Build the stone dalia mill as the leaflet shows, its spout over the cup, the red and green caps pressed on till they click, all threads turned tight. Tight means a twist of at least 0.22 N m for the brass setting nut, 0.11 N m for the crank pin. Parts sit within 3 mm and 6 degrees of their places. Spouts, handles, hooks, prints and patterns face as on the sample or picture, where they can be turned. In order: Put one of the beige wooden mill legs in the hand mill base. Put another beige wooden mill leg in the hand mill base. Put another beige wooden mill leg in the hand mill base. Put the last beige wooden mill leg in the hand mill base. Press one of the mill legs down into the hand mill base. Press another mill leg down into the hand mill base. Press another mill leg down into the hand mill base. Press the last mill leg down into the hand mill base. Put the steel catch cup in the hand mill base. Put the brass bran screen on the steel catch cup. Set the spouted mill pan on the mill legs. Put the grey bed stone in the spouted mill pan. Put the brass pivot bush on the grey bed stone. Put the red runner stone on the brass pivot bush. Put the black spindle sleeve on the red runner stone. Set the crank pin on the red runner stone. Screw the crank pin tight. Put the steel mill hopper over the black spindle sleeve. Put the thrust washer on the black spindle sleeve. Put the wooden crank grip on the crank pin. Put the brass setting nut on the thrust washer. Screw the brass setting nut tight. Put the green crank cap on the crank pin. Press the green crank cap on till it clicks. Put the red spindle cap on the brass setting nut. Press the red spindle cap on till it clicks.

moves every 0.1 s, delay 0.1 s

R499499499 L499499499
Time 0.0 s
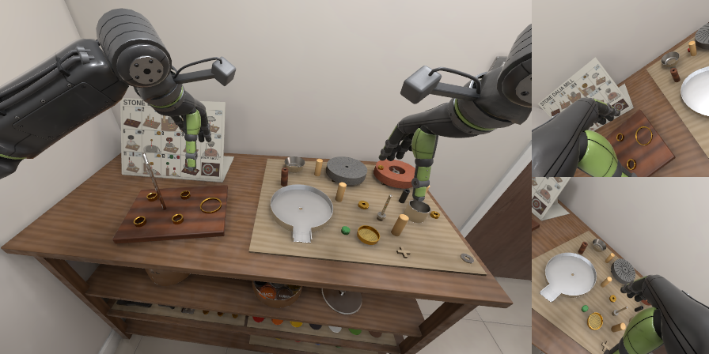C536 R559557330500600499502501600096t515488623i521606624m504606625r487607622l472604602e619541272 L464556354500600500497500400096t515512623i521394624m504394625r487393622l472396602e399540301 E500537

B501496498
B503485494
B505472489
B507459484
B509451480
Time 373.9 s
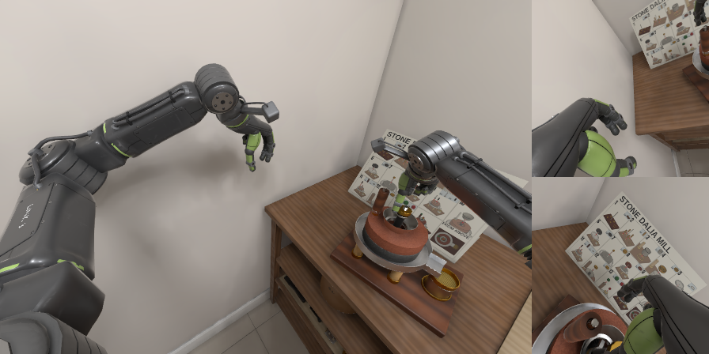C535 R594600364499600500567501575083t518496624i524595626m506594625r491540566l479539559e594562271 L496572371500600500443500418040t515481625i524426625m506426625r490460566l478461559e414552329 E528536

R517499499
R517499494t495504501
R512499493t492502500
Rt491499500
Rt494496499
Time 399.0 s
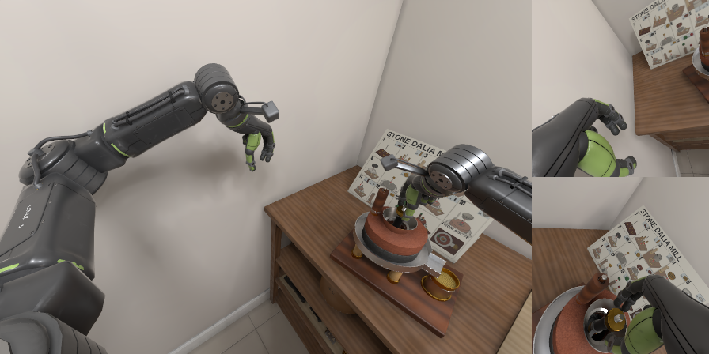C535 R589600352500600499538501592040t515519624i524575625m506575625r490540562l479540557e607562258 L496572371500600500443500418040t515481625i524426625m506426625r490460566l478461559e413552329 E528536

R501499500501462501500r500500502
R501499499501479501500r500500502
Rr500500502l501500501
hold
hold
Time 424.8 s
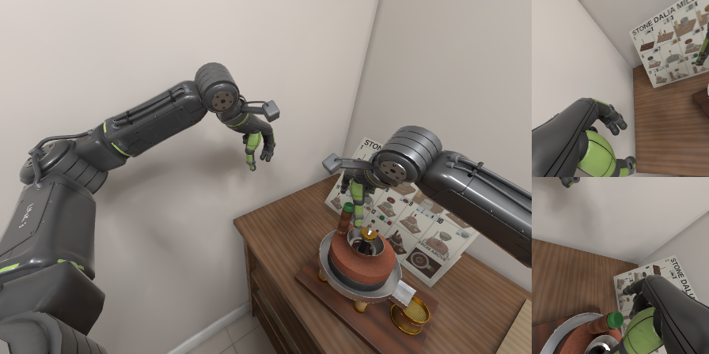C536 R548589345502600499503501600069t515489624i515605624m506544574r490540566l479539559e598561267 L496572371500600500443500418040t515481625i524426625m506426625r490460566l478461559e414552329 E528536

R493508486501500502500
R496513491
R499514496500500501500
R501512498499500501500
R501510497498500500500
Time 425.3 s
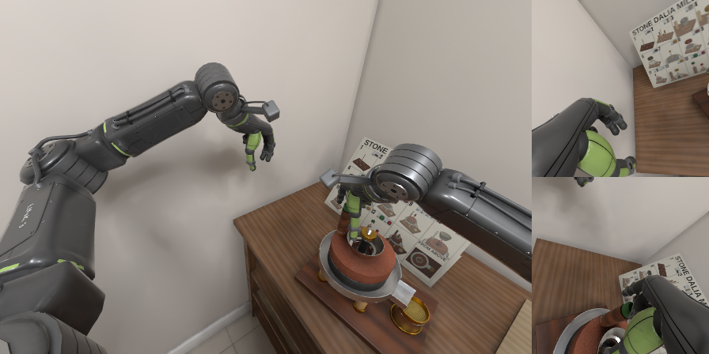C535 R545594340499600500503500600067t515491624i515602625m506544574r490540566l479539559e600565265 L496572371500600500443500418040t515481625i524426625m506426625r490460566l478461559e414552330 E528536

R501513496497500499500m500500501e500502500
R502517496496500500500
R502518496495500500500
R502519496
Rm500499501
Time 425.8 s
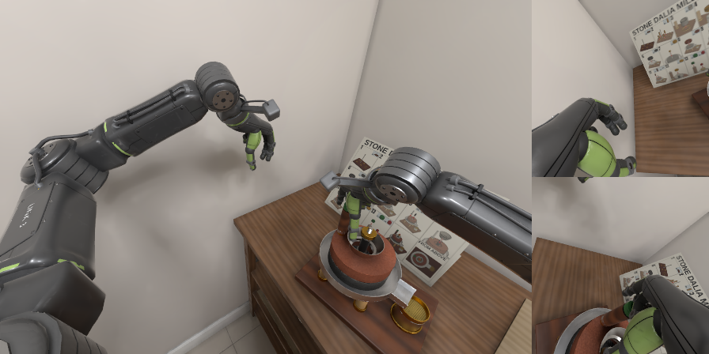C535 R546594341500600500503500600067t515491624i515602625m506544574r490540566l479539559e601565266 L496571371500600500443500418040t515481625i524426625m506426625r490460566l478461559e415552331 E528536

R502516496m500499502
R501509497497500501500
R501501498499500501500
R501494498 L501499499
R500489498499500501500
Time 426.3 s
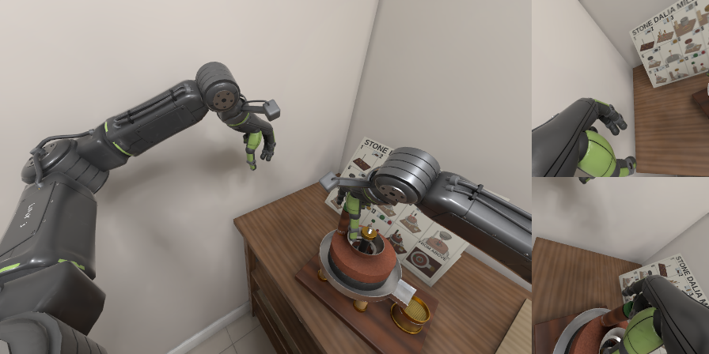C535 R546594341500600501503499600067t515491624i515602625m506543574r490540566l479539559e601564265 L496572371500600500443500418040t515481625i524426625m506426625r490460566l478461559e415552330 E528536

R499489498
Rm500500499
hold
hold
R508499498500501500500t500505501i500495501
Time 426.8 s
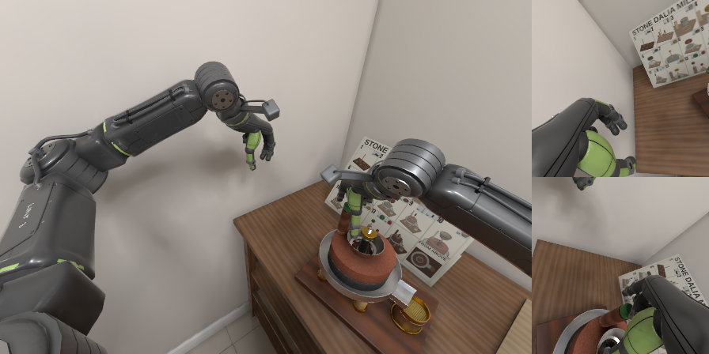C535 R545591340500600500503500600067t515491624i515602625m506543575r490540566l479539559e600563265 L496572371500600500443500418040t515481625i524426625m506426625r490460566l478461559e414552330 E528536

R516500497500502500500t500513501i500487501m500501500
R528501495500504501500i500487500
R539503492500505501500t500510499i500490499
R547506489500506500500t499508499i499490499e524504473
R550508485500506500500t499510499i499495500e524502471
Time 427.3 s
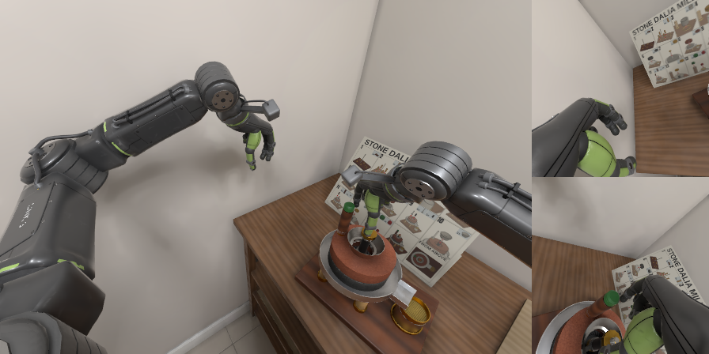C536 R556592338499600500508500600047t516504625i515588625m506544574r490540566l479539559e606564259 L496572371500600500443500418040t515481625i524426625m506426625r490460566l478461559e414552329 E528536

R550509482500507500500t500505500i500494500
R549512478500507500500t500504500
R546512476500506500500t501503500i501495500
R545514474500506500500t500515499i501485499m500500497r500501498l500500498
R545514473500506500500t500503500i500496500m500499500r500501500l500501500
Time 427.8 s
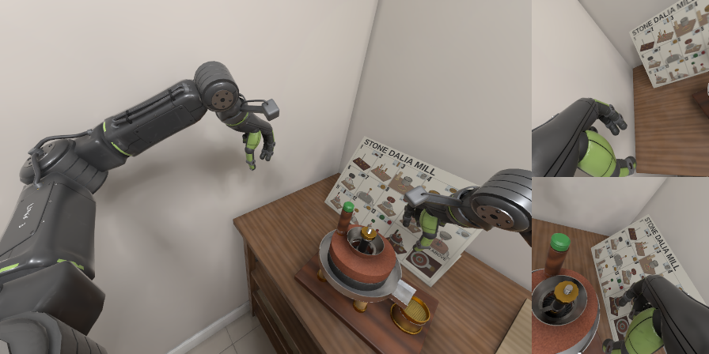C535 R584598327499600500521500598032t515514624i515578625m506544574r490540566l479539559e620568236 L496571371500600500443500418040t515481625i524426625m506426625r490460566l478461559e414552330 E528536

R545514472500506499500t500498500i500503500r500500501l500500501
R544515473500507500500m500500502l500500501e511501461
R544515473500507500500e509499461
R545515473500506500500t500499500e507499461
R544514473500506500500
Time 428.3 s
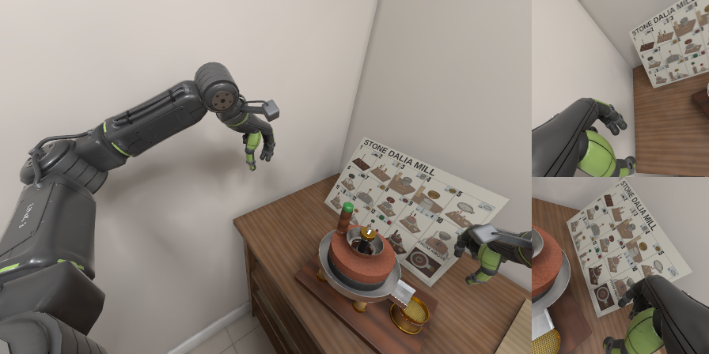C535 R608607313499600500533500594032t515514624i516579625m506544575r490540566l479539560e625569215 L496572371500600500443500418040t515481625i524426625m506426625r490460566l478461559e414552330 E528536

R544514473500507500500
R544514473500507500500
R544514473500506500500
R544514473500506499500
R544515473500507499500
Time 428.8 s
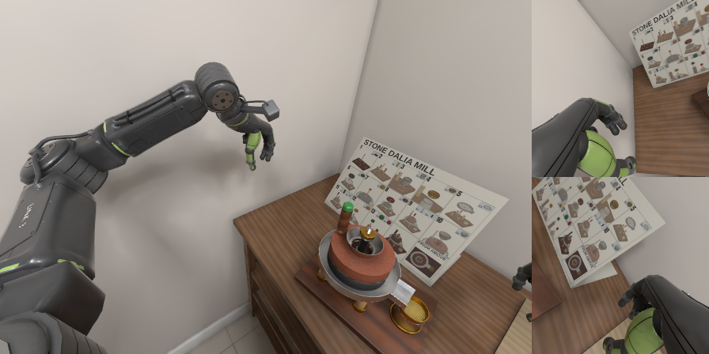C535 R630614300499600501543500590032t515514624i516579625m506544575r490540566l479539559e625569201 L496572371500600500443500418040t515481625i524426625m506426625r490460566l478461559e414552330 E528536

R544515473500507500500
R544514473500506500500
R543513474500506500500
R543514474500506500500
R543514473500507500500
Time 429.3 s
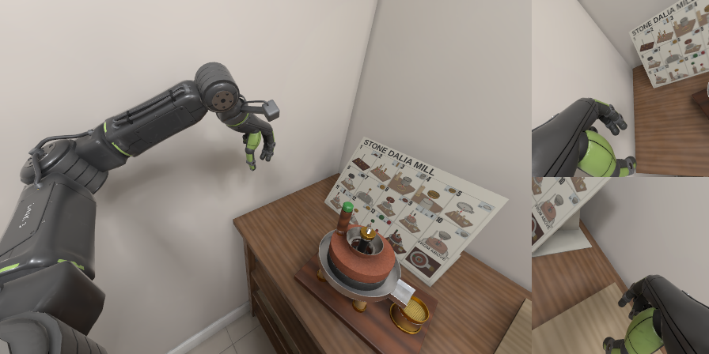C535 R656624284499600501554500584032t515514624i516579625m506544575r490540566l479539559e623567189 L496572371500600500443500418040t515481625i524426625m506426625r490460566l478461559e414552330 E528536

R543514473500507500500
R543514473500506499500e500498499
R543514473500506499500
R541514475500506499500
R531520480500505500500
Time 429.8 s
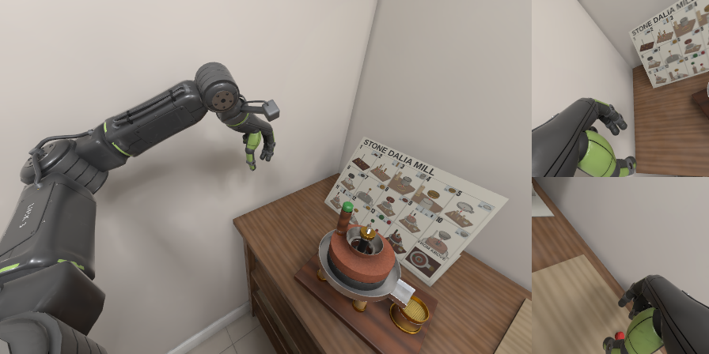C535 R680632270499600501564500577032t515514624i516579625m506544575r490540566l479539559e623568189 L496572371500600500443500418040t515481625i524426625m506426625r490460566l478461559e414552330 E528536

R521522487500504500500
R510520493
R503515498
R499507499
R498501500
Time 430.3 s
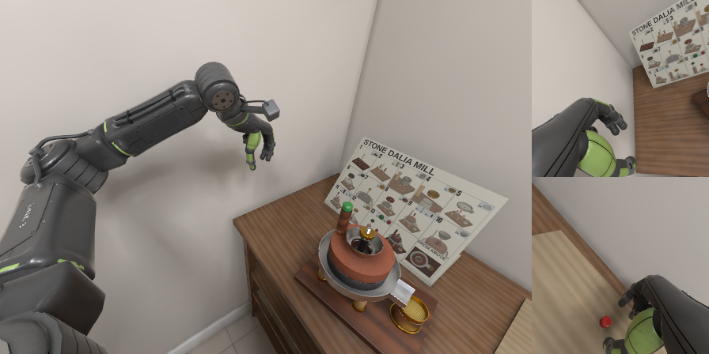C535 R688643265498600501567500574032t515514624i516579625m506544575r490540566l479539559e623572193 L496572371500600500443500418040t515481625i524426625m506426625r490460566l478461559e414552330 E528536

hold
hold
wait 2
R498498500
R497498501
hold
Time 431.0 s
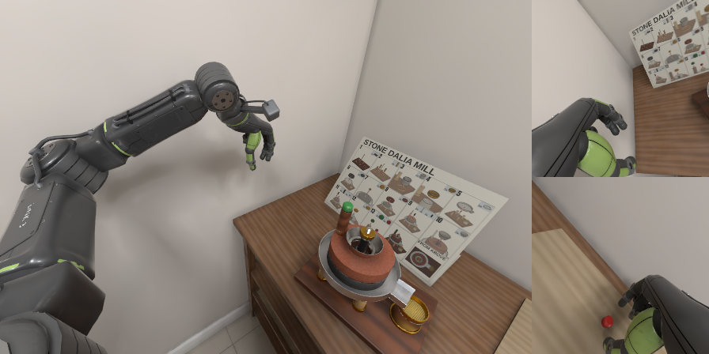C535 R688643265499600501567500574032t515514624i516579625m506544575r490540566l479539559e623572193 L496572371500600500443500418040t515481625i524426625m506426625r490460566l478461559e414552330 E528536

hold
hold
R499504501500500499500t500511500i500490500
R499510502t500513500i500488500
R499513501t500512500i500489500
R499512500t500510500i500489500
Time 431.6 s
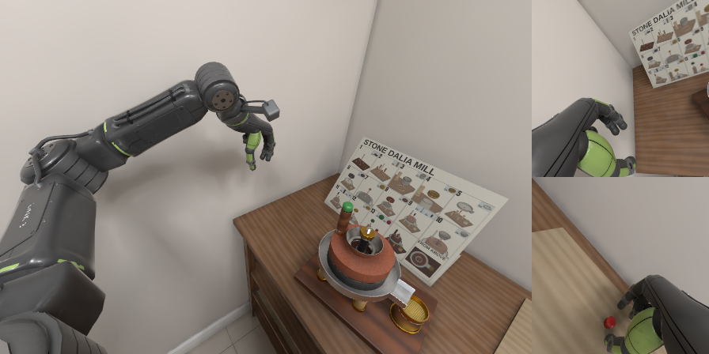C535 R688645266499600501567500574020t515522624i516571625m506544575r490540566l479539559e623573194 L496572371500600500443500418040t515481625i524426625m506426625r490460566l478461559e414552330 E528536

R499507500t500501500i500498500
R499502499t501512496i502487496m500500498r500500498l500500499
Rt500503500i500497500m500500499r499500500l501500500
Rt499499501i499501501
Rt501509497i501491497m500500499r500500499l500500499
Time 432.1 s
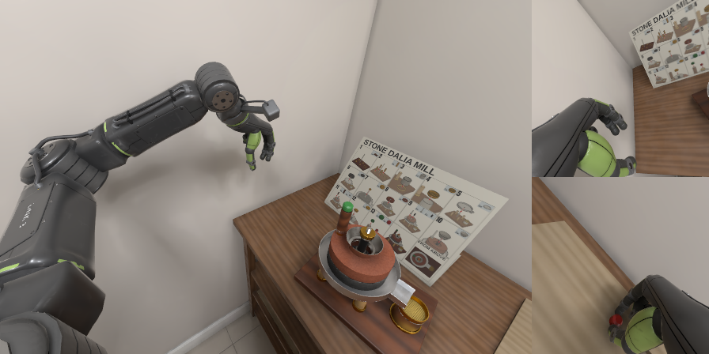C535 R688649266499600501567500574005t515532623i516561624m506544574r490540565l479539559e623575195 L496572371500600500443500418040t515481625i524426625m506426625r490460566l478461559e414552330 E528536

Rt503524491i504478490m500500497r500500497l500500497
Rt503528488i505473487
R499499500t503529487i504473486m500500497r500500497l501501497
R499498500t505531486i504471485m500500497r500500497
R498492500t506531486m500500497l501501498
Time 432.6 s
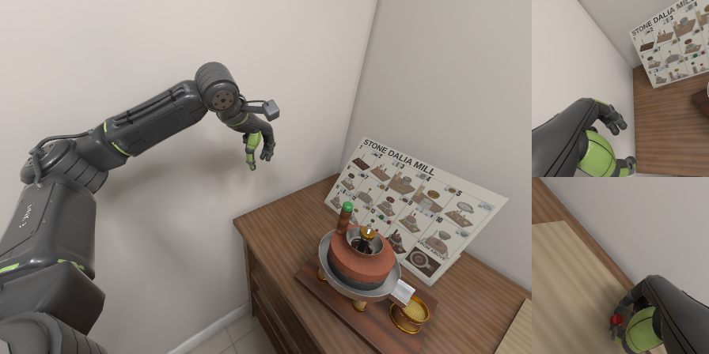C535 R688649266500600501567500574003t514533623i517559624m506544571r490540563l479539556e623575195 L496572371500600500443500418040t515481625i524426625m506426625r490460566l478461559e414552330 E528536

R497483500m500500497r500500497l500500498
R490473503i506472486m500500497l500500498
R481467509t505530487i505473487m500500497r500501497l500500498
R468470516t505528488i505474488m500500497l500501498
R458475521t505527489i505475489m500500497r500501498
